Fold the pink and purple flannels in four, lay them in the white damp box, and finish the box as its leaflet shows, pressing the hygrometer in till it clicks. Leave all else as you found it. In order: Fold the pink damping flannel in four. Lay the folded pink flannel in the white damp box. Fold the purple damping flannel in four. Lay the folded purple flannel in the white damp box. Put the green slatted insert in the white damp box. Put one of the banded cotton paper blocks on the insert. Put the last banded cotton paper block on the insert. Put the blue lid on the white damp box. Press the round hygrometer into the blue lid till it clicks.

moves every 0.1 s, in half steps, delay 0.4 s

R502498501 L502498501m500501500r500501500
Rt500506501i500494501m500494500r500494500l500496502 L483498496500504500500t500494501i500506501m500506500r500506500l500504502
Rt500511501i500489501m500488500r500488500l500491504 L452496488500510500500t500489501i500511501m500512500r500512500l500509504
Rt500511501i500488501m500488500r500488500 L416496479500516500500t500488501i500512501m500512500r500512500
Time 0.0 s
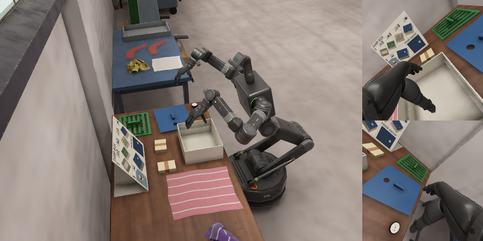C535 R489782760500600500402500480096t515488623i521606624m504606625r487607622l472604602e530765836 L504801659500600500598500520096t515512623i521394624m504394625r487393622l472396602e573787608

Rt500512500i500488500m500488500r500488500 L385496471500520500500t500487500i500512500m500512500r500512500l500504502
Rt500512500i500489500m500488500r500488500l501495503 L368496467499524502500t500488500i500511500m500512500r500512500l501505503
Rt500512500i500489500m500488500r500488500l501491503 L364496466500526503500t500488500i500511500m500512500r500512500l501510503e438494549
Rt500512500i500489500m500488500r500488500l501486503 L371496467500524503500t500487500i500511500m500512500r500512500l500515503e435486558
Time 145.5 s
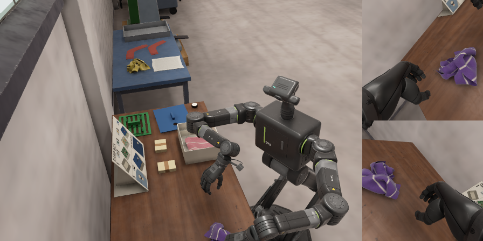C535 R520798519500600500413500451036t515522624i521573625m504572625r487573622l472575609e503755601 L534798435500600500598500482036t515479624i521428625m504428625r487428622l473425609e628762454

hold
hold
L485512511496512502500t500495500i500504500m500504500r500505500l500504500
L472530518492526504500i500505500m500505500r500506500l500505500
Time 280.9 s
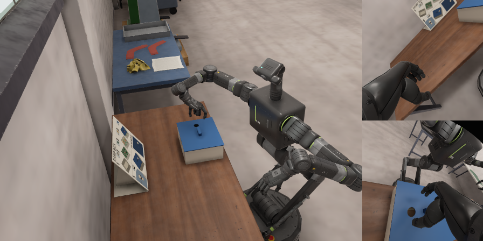C535 R507795677500600500592500461075t515502625i524592625m506592625r490541565l479539558e537755737 L583787504500600500600500496040t515481625i521426625m504425625r488425621l472424609e676774503

R494520597503554500500e572530529
R494522594501556498500e566530524 Le496506499
R494522594500556500500
R494524594500554500500
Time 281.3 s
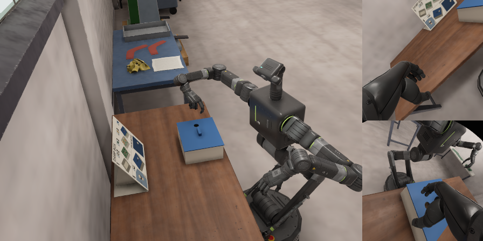C535 R506796694500600500574499433075t515502625i524592625m506592625r490541566l479539559e549758745 L583787504500600500600500496040t515481625i521426625m504425625r488425621l472424609e676774503

R495526595503554500500
R495524595502554501500
R497524594502554501500e545520506
R498526595502554501500
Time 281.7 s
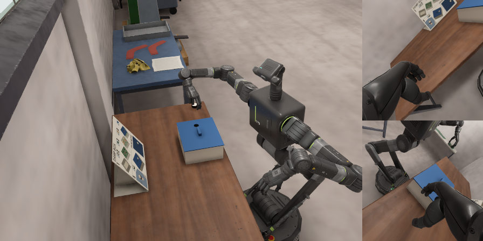C535 R505801716501600499538499407075t515502625i524592625m506592625r490541566l479539559e566765751 L584787504500600500600500496040t515481625i521426625m504425625r488425621l472424609e676775502

R497528597502556501500
R498526595503554500500
R498526592501554498500
R498530587500550500500
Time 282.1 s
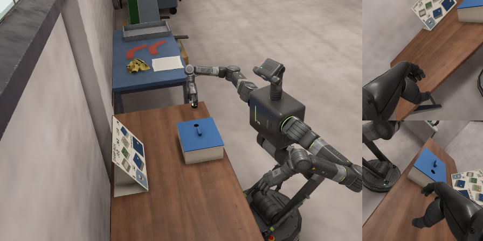C535 R504807736500600500500500400075t515502625i524592625m506592625r490541566l479539559e575768753 L584787504500600500600500496040t515481625i521426625m504425625r488425621l472424609e676775502

R500536578502544501500
R498544556502532501500
R499552533503520500500
R498548512e503518497
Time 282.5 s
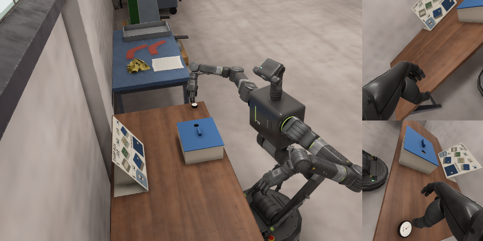C535 R504813756501600500462500407075t515502625i524592625m506592625r490541566l479539559e580769753 L584787504500600500600500496040t515481625i521426625m504425625r488425621l472424609e676775502

R499538502
R498522499
R498510499
hold
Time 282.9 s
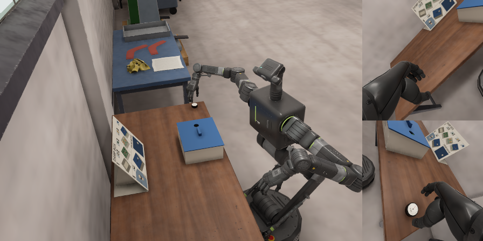C535 R504821766500600500445500417075t515502625i524592625m506592625r490541566l479539559e581770753 L584787504500600500600500496040t515481625i521426625m504425625r488425621l472424609e676775502

hold
R500498497
hold
R500498497500502500500
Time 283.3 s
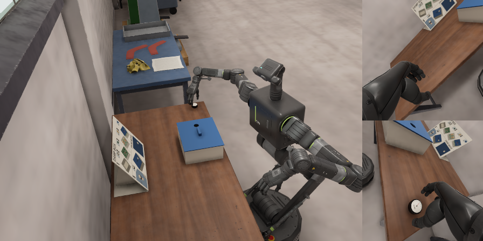C535 R504827767500600500444501417075t515502625i524592625m506592625r490541566l479539559e580773753 L583787504500600500600500496040t515481625i521426625m504425625r488425621l472424609e675775502

hold
R498498499500500500500
hold
hold
R498514496t500505500i500494500m500494500
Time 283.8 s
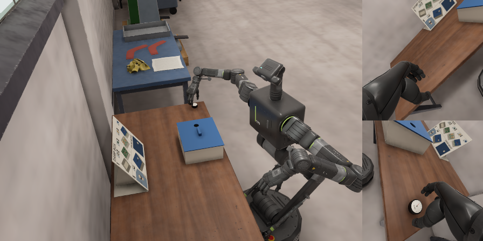C535 R504827767500600500444500417075t515502625i524592625m506592625r490541566l479539559e581773753 L583787504500600500600500496040t515481625i521426625m504425625r488425621l472424609e675775502

R497530497t500510500i500488500m500489500
R497536497t500511500i500487500m500488500
R497530497t500510500i500488500m500488500
R500516497t500510500i500494500m500490500
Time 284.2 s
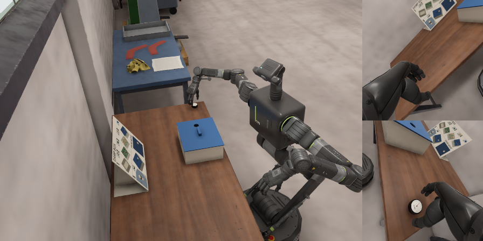C535 R503828767500600500444500417073t515503625i523591625m506591625r490541566l479539559e580773753 L583787504500600500600500496040t515481625i521426625m504425625r488425621l472424609e675775502

Rt500509500i500495500m500495500
Rt500500499i500499500m500499500
R498498499t501509498i500494499m500495498r500500499l500500499
Rt502520496i499489498m500489497r500500497l501500497
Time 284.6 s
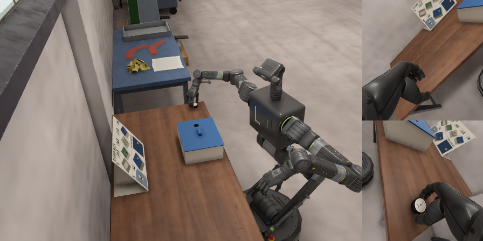C535 R503834766500600500444500417045t515515625i524576625m506575625r490541566l479539559e579774752 L583787504500600500600500496040t515481625i521426625m504425625r488425621l472424609e675775502

Rt502527494i499486497m500487496
Rr500500497l501501497
R500496497t502528493i498484497m500485496r500500497l501500497
R500484497l500500498
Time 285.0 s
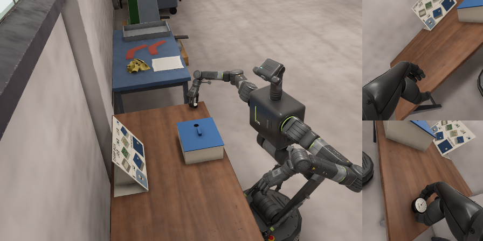C535 R503834766500600500444500417041t515517624i524574625m506574625r490541565l479539558e579774752 L584787504500600500600500496040t515481625i521426625m504425625r488425621l472424609e675775502

R498470499i498485497r500500497l500500498
R498454499l500500498
R498442496t502526494i498487497m499487496r499501497l500501498
R500438487t502524494i498488497m499488496l500501498
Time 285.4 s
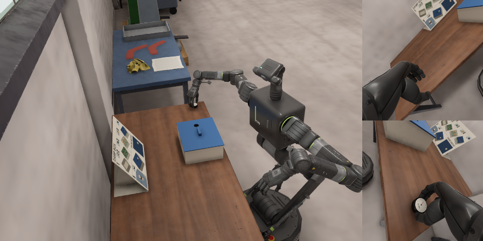C535 R503833766500600500444500417040t515518624i524573625m506573625r491540561l479539555e580774752 L583787504500600500600500496040t515481625i521426625m504425625r488425621l472424609e675775502

R499440473t502522496i499489498m500489497
R498446443t502520496i499490498m500490497r500501498l500501499
R498452412
R499456389t502519496i499491498m500491497r500501499l500501499
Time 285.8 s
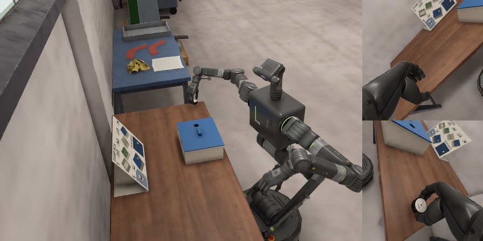C535 R503824766500600500444500417040t515517624i524573625m506572625r490541558l479540553e580772753 L583787504500600500600500496040t515481625i521426625m504425625r488425621l472424609e675775502

R498456375t502518496r500501499e530502499
R497458370497502500500t501519496e520506498
R497460370t501522496i498489498m500490497e510498501
R499460371t502526494i498487497m499488496e494494500
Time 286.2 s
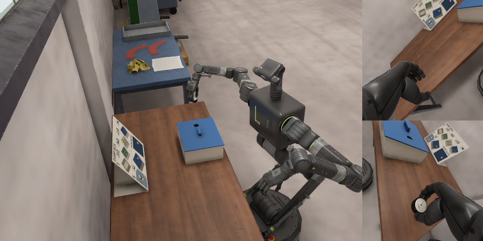C535 R503813750500600501444501417040t515517624i524573625m506573625r490542556l478541551e587771753 L583787504500600500600500496040t515481625i521426625m504425625r488425621l472424609e675775502

R499458368t502528493m499487496e487492502
R497456370e475490502
R499460371498502499500t502527494e462486502
R499458371t502525494e446482499
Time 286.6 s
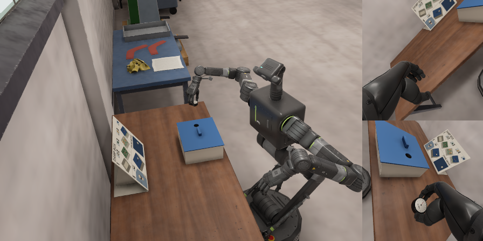C535 R503806728500600500443500418040t515517624i524573625m506572625r490543556l478542551e589771753 L584788504500600500600500496040t515481625i521426625m504425625r488425621l472424609e676774502

R498460372e434480497
R498464375t502523495i498488498m500489497e426478492
R497470382t502522496i498489498m500490497e421478488
R499488405t501521496
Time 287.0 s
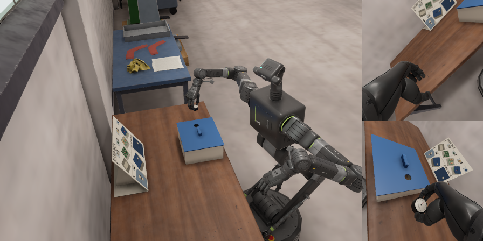C535 R504796698500600500442500418040t515517624i524573625m506572625r490543556l478542551e581767753 L584787504500600500600500496040t515481625i521426625m504425625r488425621l472424609e676775502

R499510433500502500500t501520496i499490498
R499526467t501519496m500491497
R499532489t501518496i499491498
R498522499i499490498
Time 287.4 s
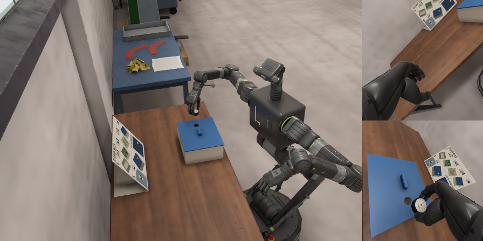C535 R504791677500600500442500418040t515517624i523573626m506572625r490543556l478542551e569764752 L583787504500600500600500496040t515481625i521426625m504425625r488425621l472424609e676775502

R497512500t501521496m500490497
Rt502526494i499488497m500488496
Rt502528493i498486497m500487496
hold
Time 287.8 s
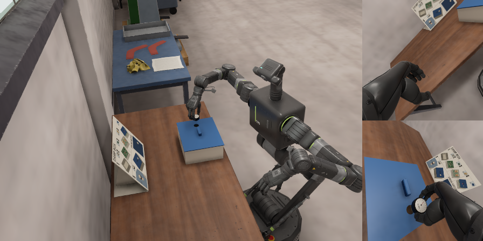C535 R504796670500600500442500419041t515517624i524573626m506572625r490543556l478542551e563762750 L584787504500600500600500496040t515481625i521426625m504425625r488425621l472424609e676775502

Ri498487497
Rt502526494m500488496
Rt501524495i499487497
Rt501523495i499488497m500489496
R495500496t501521496i499489498m500490497
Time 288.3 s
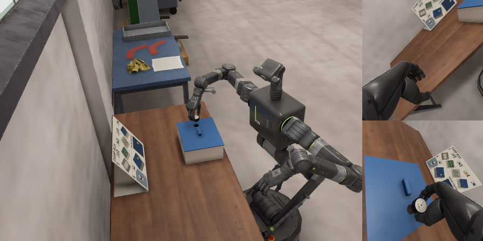C535 R504797671500600500442500419040t515517624i524573626m506572625r490543556l478542551e564762751 L584787504500600500600500496040t515481625i521426625m504425625r488425621l472424609e676775502

Rt501520496i498490498m500491497
hold
Rt501519497i499491498
Rt502521496i499490498m500490497
Rt502523496i499489498
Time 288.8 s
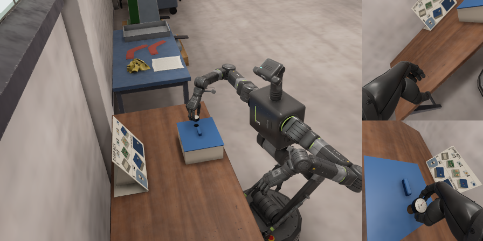C535 R503797670500600500442500419040t515517624i524572625m506572625r490543556l478542551e563762750 L584787504500600500600500496040t515481625i521426625m504425625r488425621l472424609e676775502

R498506499t503533491i498484496m500485495r500500501l500500501
R497518500t505544484i497478493m500479492
R499530502t505544483i497477493r500501500
R500536503t505546482i497476492m499477491
R502534501l501500499
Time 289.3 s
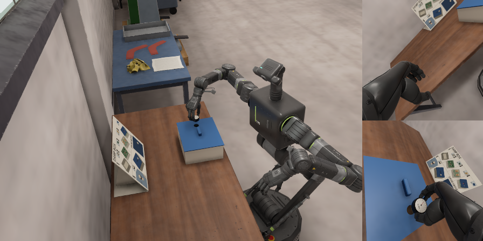C535 R503797670500600500442500419040t515517624i524572626m506572625r490543556l478542551e563762750 L584787504500600500600500496040t515481625i521426625m504425625r488425621l472424609e676775502

R500530500
R497524500t505544483i497476493
R496520499t504542484i498477493m500478492
R498514499t504541486i498478494m500479493
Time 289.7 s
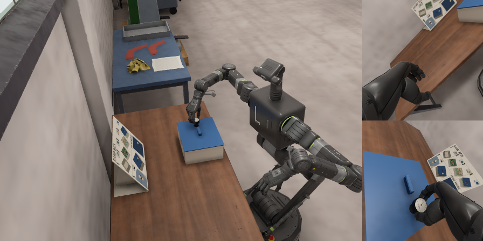C535 R504803671500600500442500419039t515518624i524572625m506572625r490543556l478542551e565762751 L584787504500600500600500496040t515481625i521426625m504425625r488425621l472424609e676775502

R498510499t503540486i498479494m500481493
Rt503538487i497481494m500482493
Rt503536489i497482495m500482494
Rt503535489m500483494
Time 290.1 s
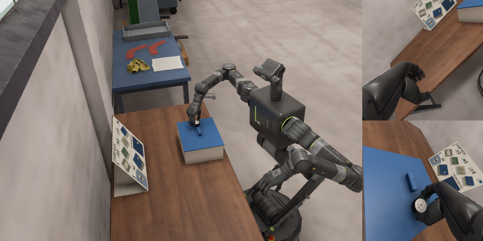C535 R504808671500600500442500419039t515517624i524572625m506571625r490543556l478542551e565761751 L584787504500600500600500496040t515481625i521426625m504425625r488425621l472424609e676775502

Rt503534490i498483495
R497502500m499484494
R497506500t503535490
R497510497498500499500
